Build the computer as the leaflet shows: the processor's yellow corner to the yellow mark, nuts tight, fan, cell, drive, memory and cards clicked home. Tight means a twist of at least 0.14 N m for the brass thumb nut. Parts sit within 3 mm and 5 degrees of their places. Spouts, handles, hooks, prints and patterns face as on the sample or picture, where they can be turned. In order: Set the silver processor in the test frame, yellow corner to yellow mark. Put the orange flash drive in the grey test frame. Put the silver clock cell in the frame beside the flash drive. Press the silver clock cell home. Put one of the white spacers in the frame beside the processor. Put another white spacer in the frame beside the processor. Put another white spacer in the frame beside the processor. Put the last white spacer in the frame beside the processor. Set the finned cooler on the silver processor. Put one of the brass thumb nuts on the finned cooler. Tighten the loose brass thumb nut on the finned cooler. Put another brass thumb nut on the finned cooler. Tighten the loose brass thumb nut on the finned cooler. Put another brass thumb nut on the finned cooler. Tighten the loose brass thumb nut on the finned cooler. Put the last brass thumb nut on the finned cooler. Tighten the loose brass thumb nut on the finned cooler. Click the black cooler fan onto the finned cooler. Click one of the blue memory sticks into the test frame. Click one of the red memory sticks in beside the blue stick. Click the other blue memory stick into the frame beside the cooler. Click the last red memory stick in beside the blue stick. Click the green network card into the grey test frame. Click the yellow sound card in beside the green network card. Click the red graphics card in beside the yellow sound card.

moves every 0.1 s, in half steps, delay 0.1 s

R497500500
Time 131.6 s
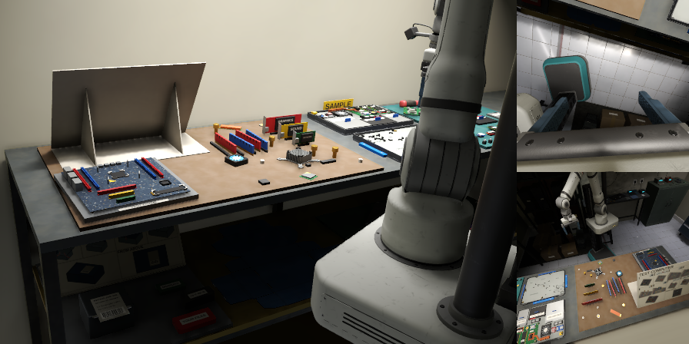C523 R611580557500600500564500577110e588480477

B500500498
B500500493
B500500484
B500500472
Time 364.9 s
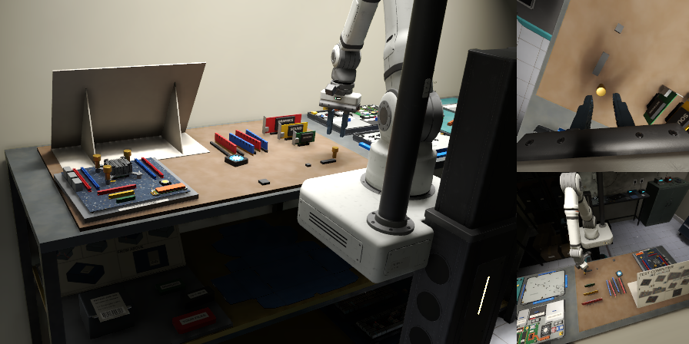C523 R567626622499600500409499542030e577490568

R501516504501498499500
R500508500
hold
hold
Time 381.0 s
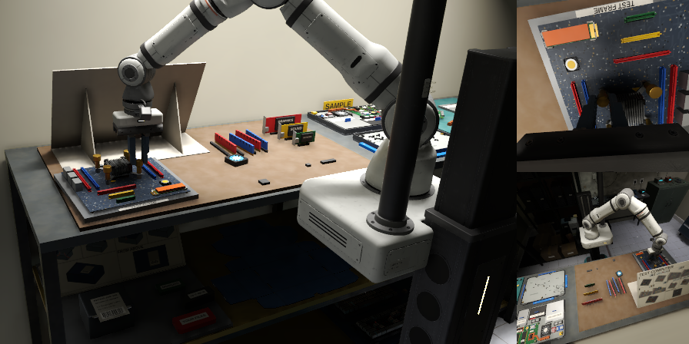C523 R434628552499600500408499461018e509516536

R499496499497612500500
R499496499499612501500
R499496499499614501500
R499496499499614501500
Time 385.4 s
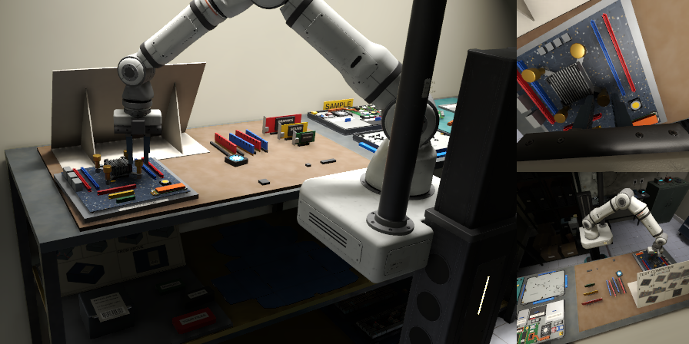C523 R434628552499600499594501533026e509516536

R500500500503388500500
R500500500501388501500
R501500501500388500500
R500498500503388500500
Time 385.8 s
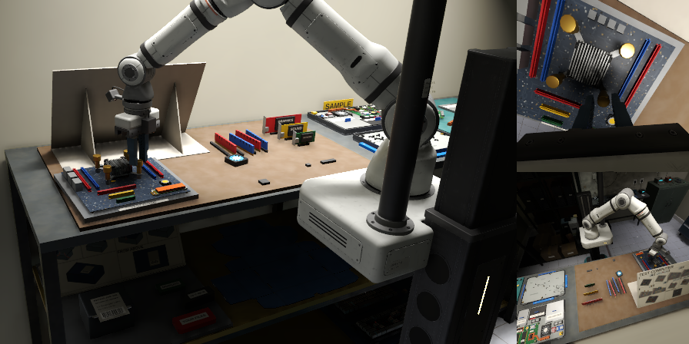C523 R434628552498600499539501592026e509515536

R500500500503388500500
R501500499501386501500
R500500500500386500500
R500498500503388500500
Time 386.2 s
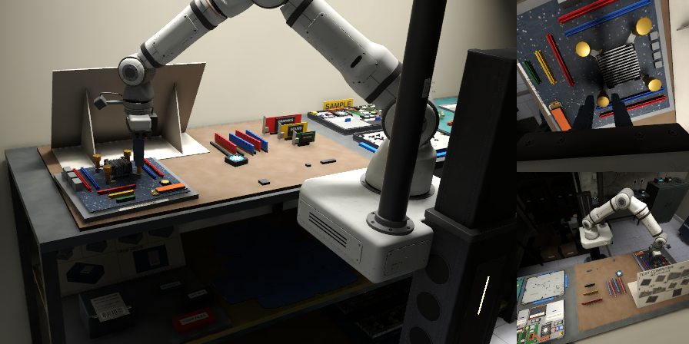C523 R434628552498600499457500590026e509515536

R500500500503388500500
R500498500503388500500
R500498500501388501500
R500500500500388500500
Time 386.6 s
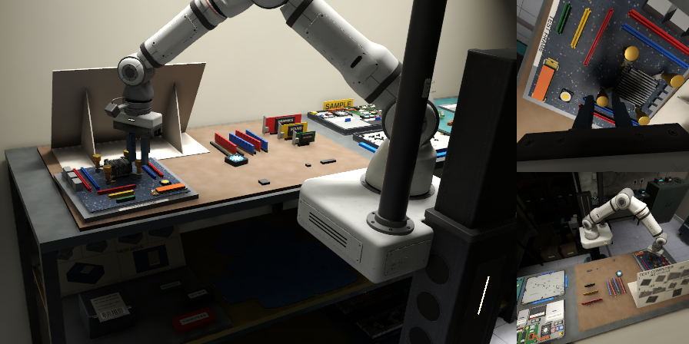C523 R434628552499600500404499529026e509515536

R500500500501388499500
R500500500503388500500
R501500499501386501500
R501500499501392501500
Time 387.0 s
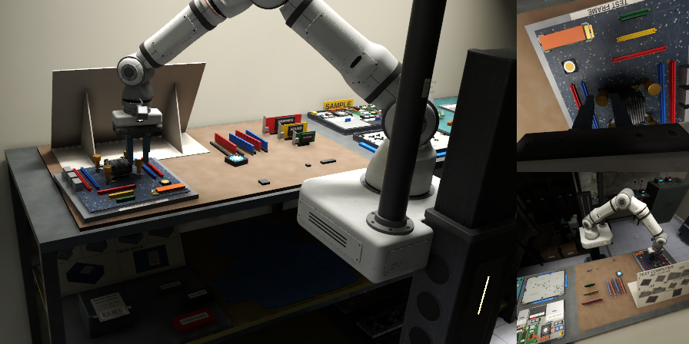C523 R434628552499600500414499448026e509516536

R500500500501422501500
R500498500500456500500
R500498500500482500500
hold
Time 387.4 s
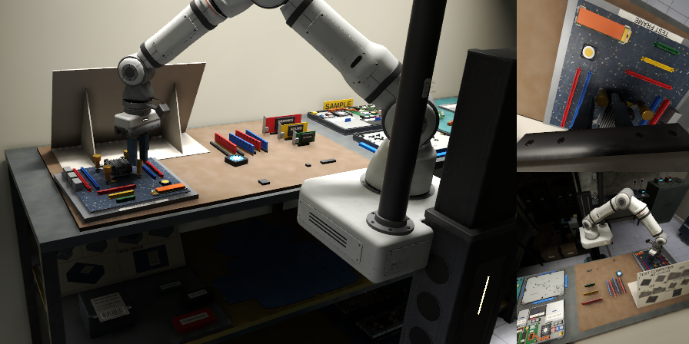C523 R434628552499600499450499414026e509515536

hold
R500500500500500500487
hold
hold
hold
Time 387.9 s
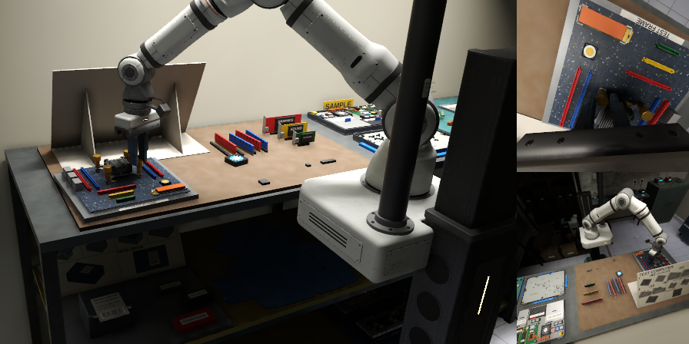C523 R434628552499600500450499413019e509515536

hold
hold
R500500500500524500500
R500500500500550500500
R500500500499576499500
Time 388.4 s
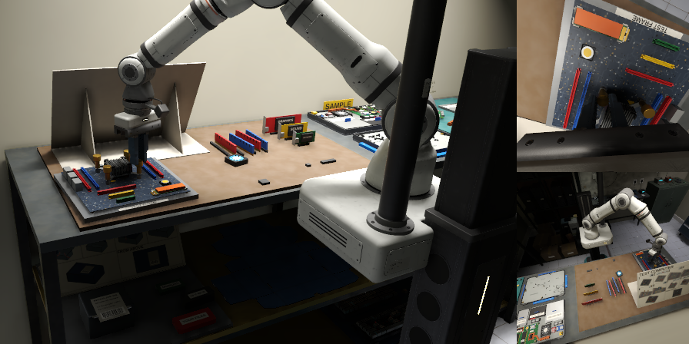C523 R434628552499600500440499420018e509515536

R499500499497594500500
R499500499499602501500
R499498499499604501500
R499498499497604500500
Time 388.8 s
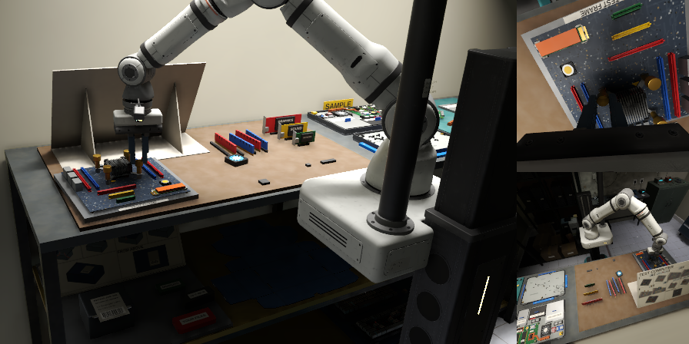C523 R434628552499600500403499476018e509516536

R499498499497604500500
R499498499499604501500
R499498499500604500500
R499498499497604500500
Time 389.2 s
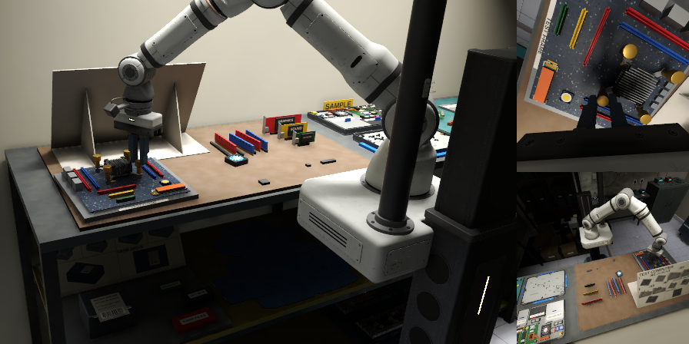C523 R434628552499600500414499551018e509515536

R499498499497606500500
R499498499499606501500
R499498499499604501500
R499498499497604500500
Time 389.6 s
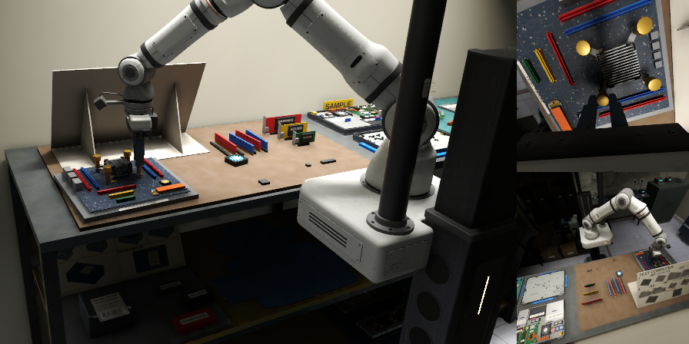C523 R434628552499600500475500597018e509515536

R499498499497604500500
R497498500497604500500
R497498500499604501500
R497498500499606501500
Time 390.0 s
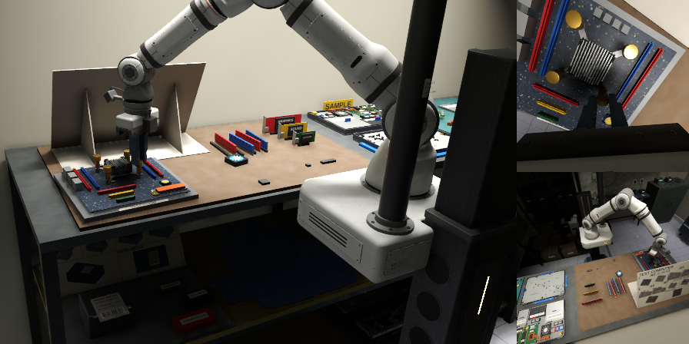C523 R434628552499600500550501587018e509515536

R497498500499606501500
R497498500499604501500
R499498501499604501500
R499498501499604501500
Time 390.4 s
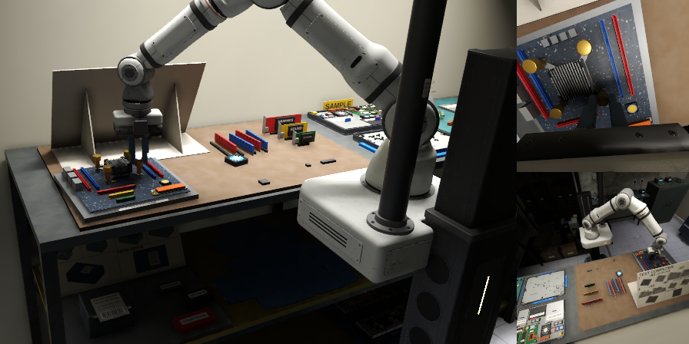C523 R434628552499600500596501526018e509516536

R499498501499604501500
R499498501499604501500
R500498500499604501500
R500498500499606501500
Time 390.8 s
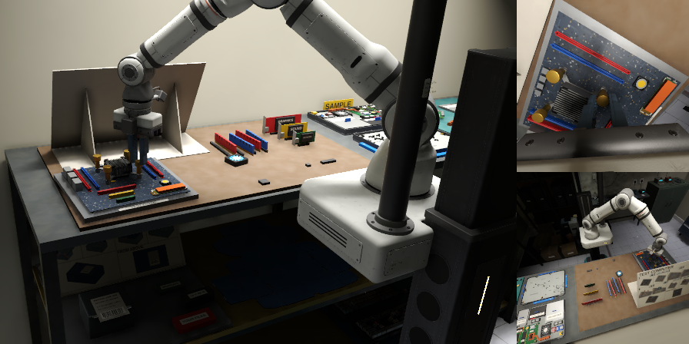C523 R434628552499600500587501451018e509516536

R500498500500606500500
R500498500499604499500
R500498500497598500500
R500498500499572501500
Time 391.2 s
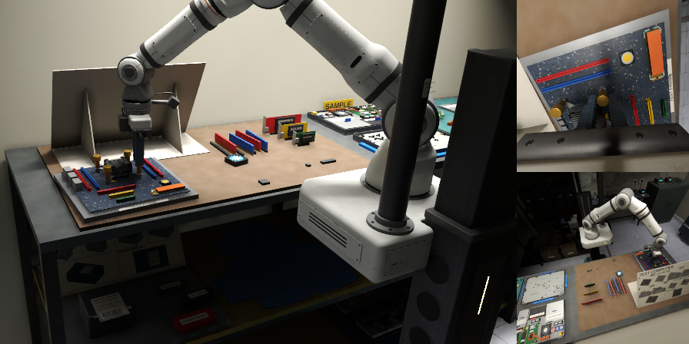C523 R434628552499600500528500404018e509516536

R500498500500544500510
R500498500500520500509
hold
hold
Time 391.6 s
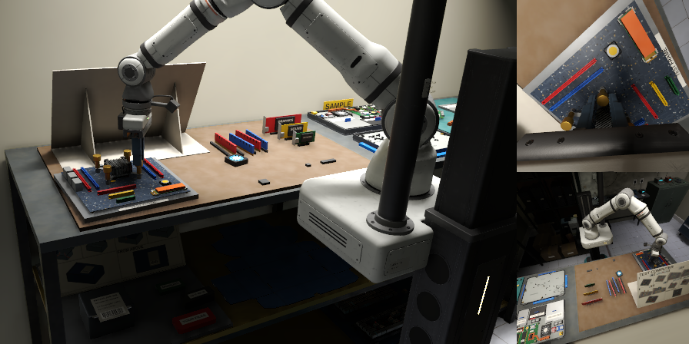C523 R434628552499600500500500400023e509515536

R501500499500496500500
R500500500500476500500
R500500500500452500500
R500500500501422499500
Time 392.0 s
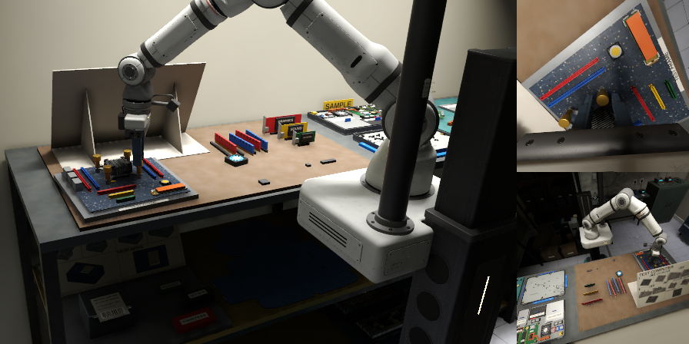C523 R434628552498600500512500401027e510515536

R500500500503400500500
R500500500501390501500
R501500499500388500500
R500500500501388499500
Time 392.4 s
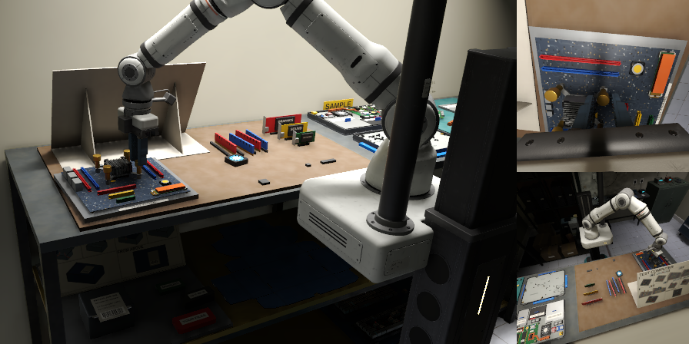C523 R434628552498600500576501434027e509515536

R500500500503388500500
R500500500501388501500
R501498499500386500500
R500498500501386499500
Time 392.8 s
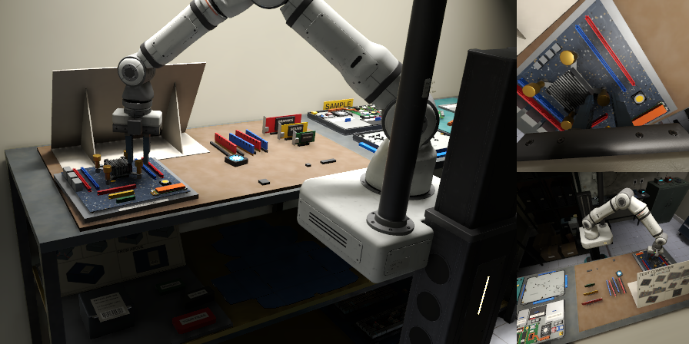C523 R434628552499600500599502512027e509515536

R500500500503388500500
R500500500501388501500
R501500501501388501500
R501500501503388500500
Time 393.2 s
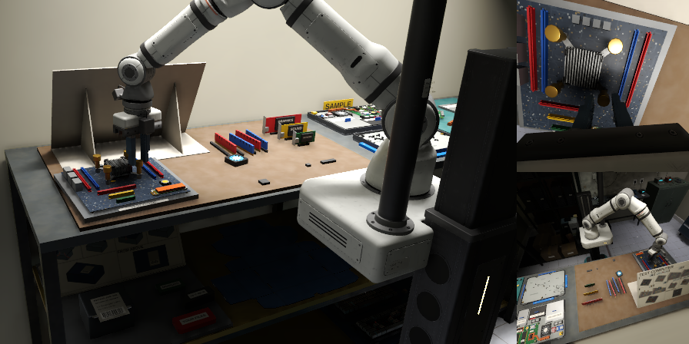C523 R434628552498600500557501582027e509515536

R500500500501388499500
R499498499501388499500
R500498500501388501500
R501500499501386501500
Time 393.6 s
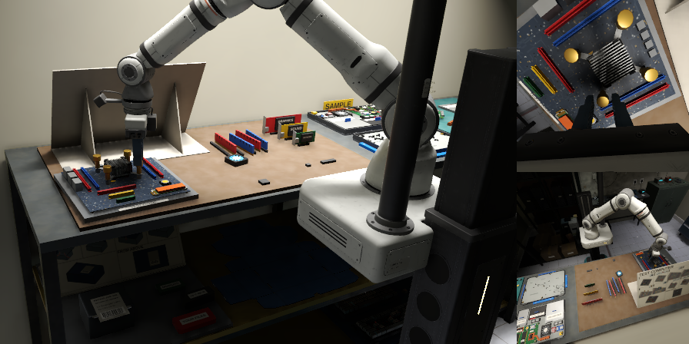C523 R433628552499600500478500597027e509516536

R501500499503386500500
R500500500503388500500
R500498500500388500500
R501498501500388500500
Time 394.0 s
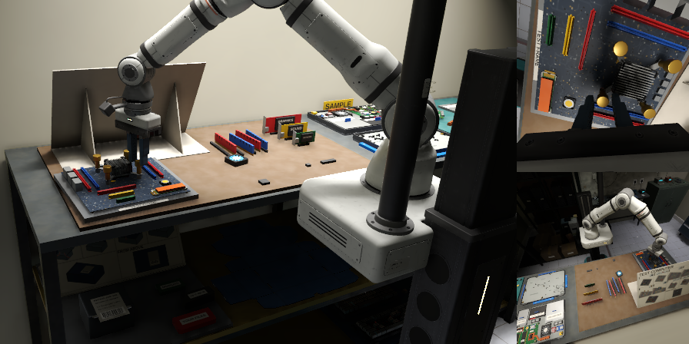C523 R434628552499600500412499548027e509515536

R500500500503388500500
R500500500503388500500
R500500500501388501500
R500500500501388501500
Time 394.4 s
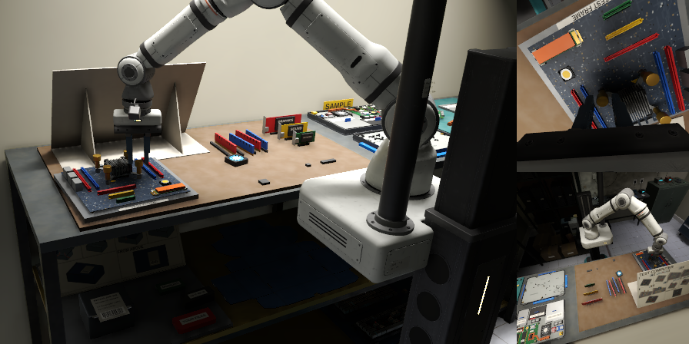C523 R434628552499600500405499467027e509516536

R500500500501392501500
R500500500500422500500
R500500500500456500500
R500498500500480500500
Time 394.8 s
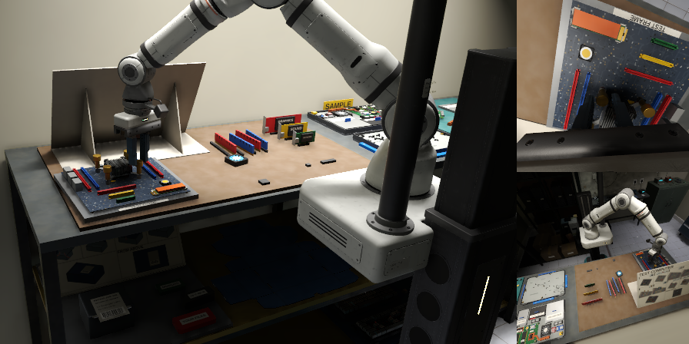C523 R434628552499600499446499416027e509515536

hold
hold
R500500500500502500487
hold
hold
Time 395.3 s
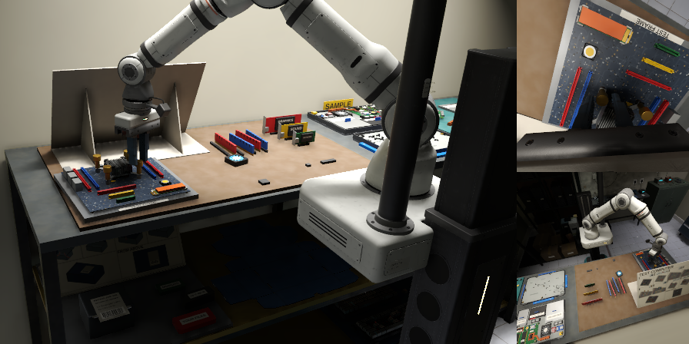C523 R434628552499600499450499413027e509515536

hold
hold
hold
R500500500500500500495
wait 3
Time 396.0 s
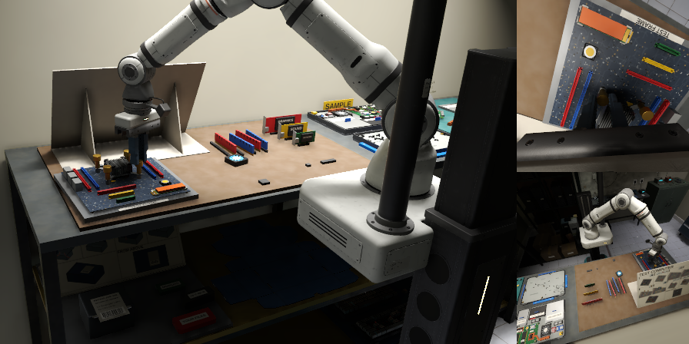C523 R434628552499600499450499414018e509515536

hold
R500502500
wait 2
R500502500500522500500
R500502500500550500500
R500502500500576500500
R499502499500594500500
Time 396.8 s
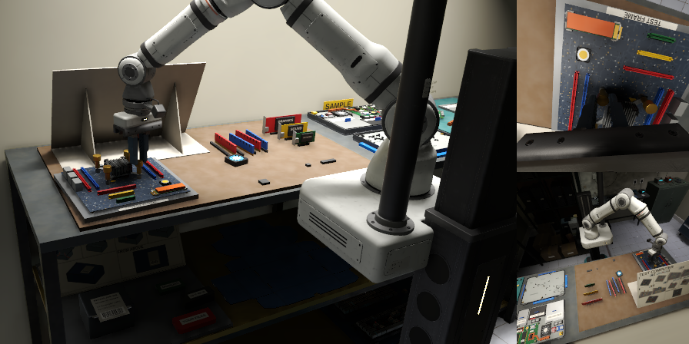C523 R434628552499600500430499428018e509515536

R499502499499604499500
R499502499497606500500
R499502499499606501500
R499502499499606501500
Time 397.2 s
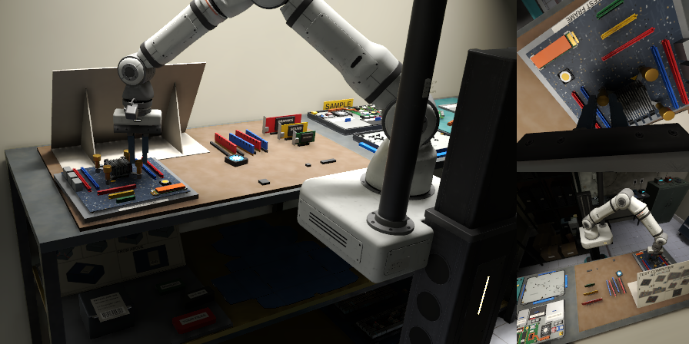C523 R434628552499600500400499495018e509516536

R499502499497606500500
R499502499497606500500
R499502499497606500500
R499502499499606501500
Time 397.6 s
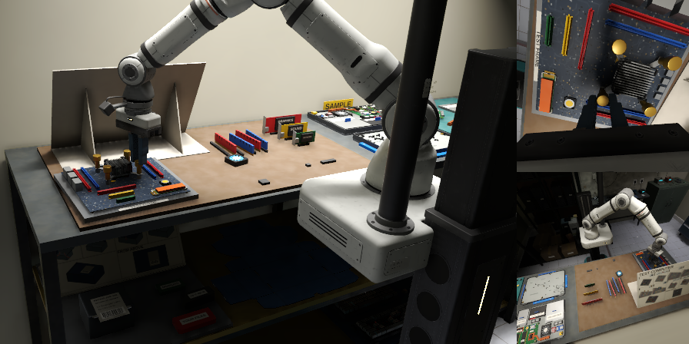C523 R434628552499600500426499567018e509515536

R499502499497606500500
R499502499497606500500
R499502499497606500500
R499502499497606500500
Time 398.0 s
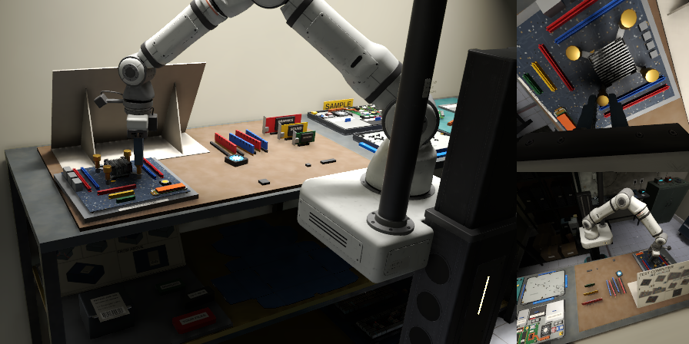C523 R434628552499600500494500600018e509515536

R499502499497604500500
R499500499497604500500
R499500499497606500500
R499500499497606500500
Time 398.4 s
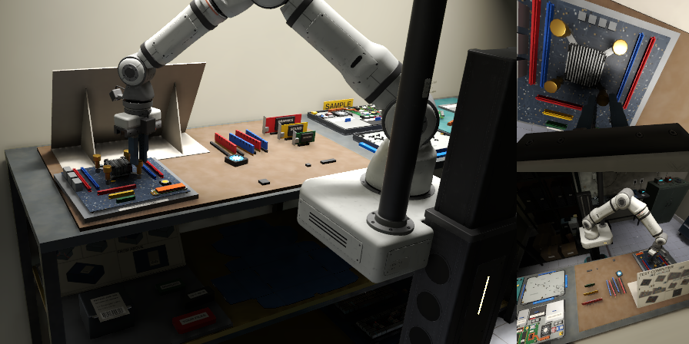C523 R434628552499600500566501575018e509515536

R499500499499604501500
R500500500499604501500
R500500500499604501500
R500500500497604500500
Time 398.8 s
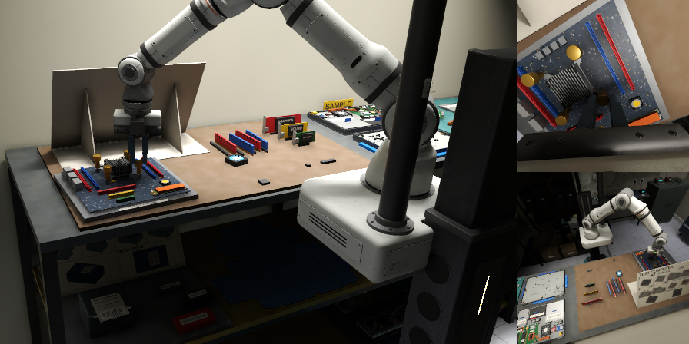C523 R434628552499600500600501507018e509515536

R500500500497604500500
R500500500499606501500
R500500500500606500500
R500500500499604499500
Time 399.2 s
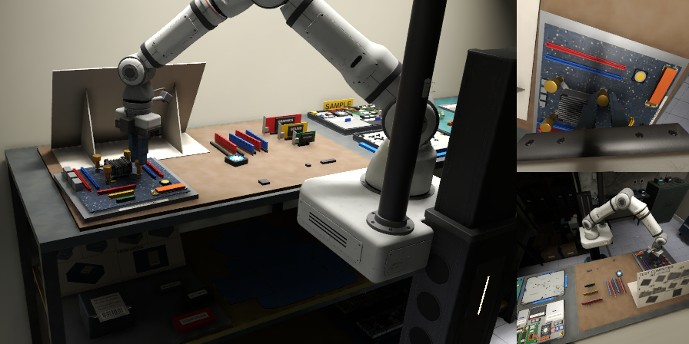C523 R434628552499600500576501435018e509515536

R500500500497604500500
R500500500497600500500
R500500500500572500500
R500500500500542500510
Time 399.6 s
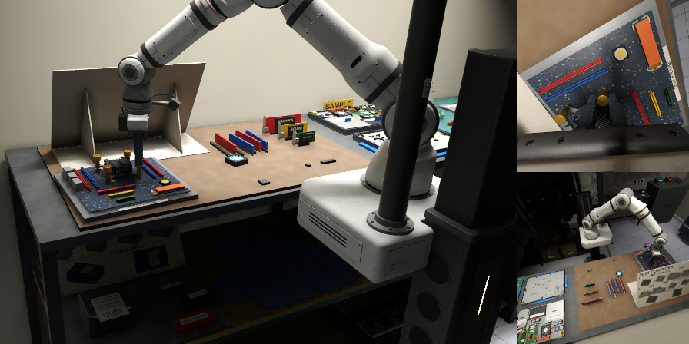C523 R434628552499600500513500401018e509515536

R500500500500520500509
hold
hold
R500500500500496500500
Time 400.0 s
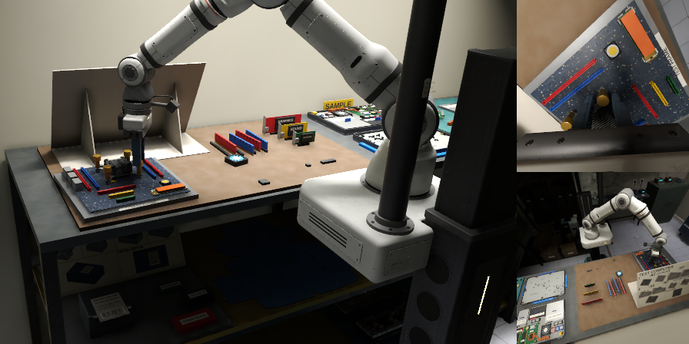C523 R434628552499600500499500400027e509515536

R500500500500476500500
R500500500500452500500
R500500500500422500500
R500500500501400501500
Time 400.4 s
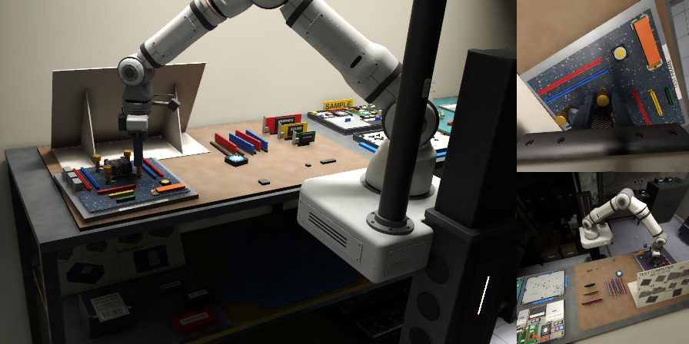C523 R434628552499600499525500403027e509516536

R500500500503390500500
R501498499503388500500
R501498499500386500500
R500500500500386500500
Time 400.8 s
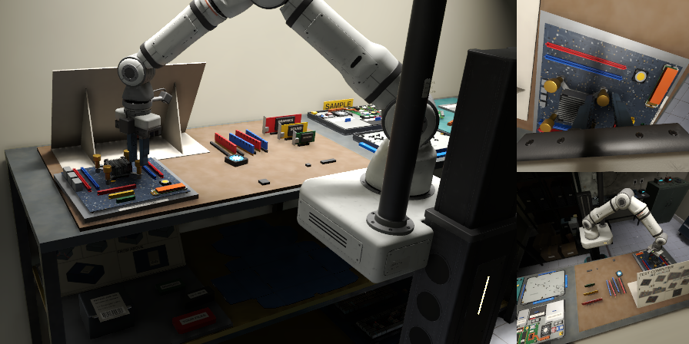C523 R434628552499600500587501451027e509516536

R499500501503388500500
R500500500503388500500
R501498499501388501500
R500500500500388500500
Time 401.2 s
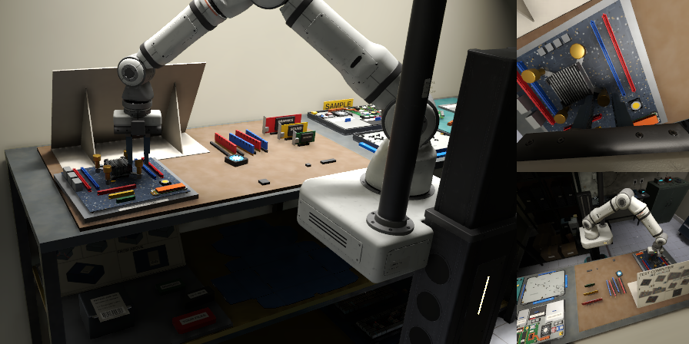C523 R434628552499600500594501533027e509516536

R500500500501388499500
R500500500503388500500
R500498500501388501500
R500498500501388501500
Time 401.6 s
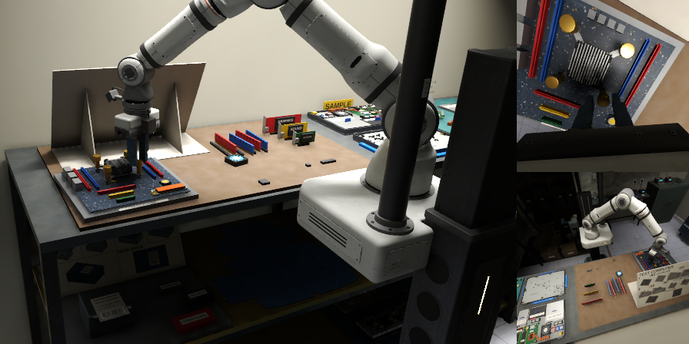C523 R434628552499600500539501592027e509516536

R500500500503386500500
R501500499503392500500
R501500499501422499500
R500500500500456500500
